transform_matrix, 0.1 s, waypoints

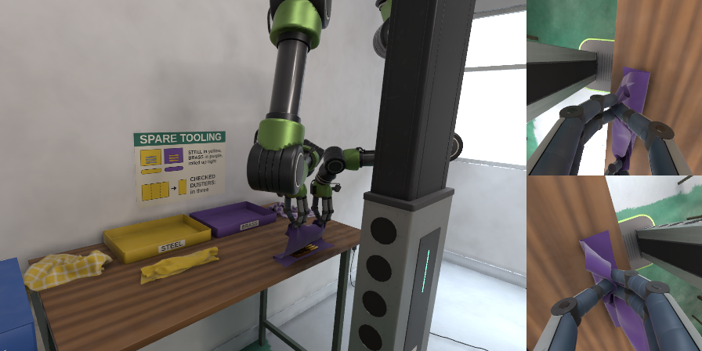R 235 -125 952, -14 3 -99, -97 21 14, 0, tips 0 -9 145, 12 3 146, -12 3 147. L 216 38 983, -16 0 -99, 99 0 -16, 0, tips 0 6 146, 12 -4 147, -12 -4 147. Base. Camera -430 777 1344, 73 -66 -21, -66 -75 4
right matrix: -0.213 -0.967 -0.137 0.235 -0.977 0.211 0.031 -0.125 -0.001 0.140 -0.990 0.952; gripper: 0.000; thumb: 0.000 -0.009 0.145; index: 0.012 0.003 0.146; middle: -0.012 0.003 0.147
left matrix: -0.002 0.988 -0.157 0.216 1.000 0.001 -0.002 0.038 -0.002 -0.157 -0.988 0.983; gripper: 0.000; thumb: 0.000 0.006 0.146; index: 0.012 -0.004 0.147; middle: -0.012 -0.004 0.147
base: 0.000 0.000 0.000

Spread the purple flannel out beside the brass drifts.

right matrix: -0.189 -0.971 -0.143 0.212 -0.982 0.186 0.030 -0.125 -0.002 0.146 -0.989 0.938; thumb: 0.000 0.017 0.131; index: 0.012 -0.015 0.136; middle: -0.012 -0.019 0.136
left matrix: -0.002 0.985 -0.174 0.184 1.000 0.001 -0.003 0.039 -0.003 -0.174 -0.985 0.965; thumb: 0.000 -0.020 0.129; index: 0.012 0.017 0.136; middle: -0.012 0.016 0.136
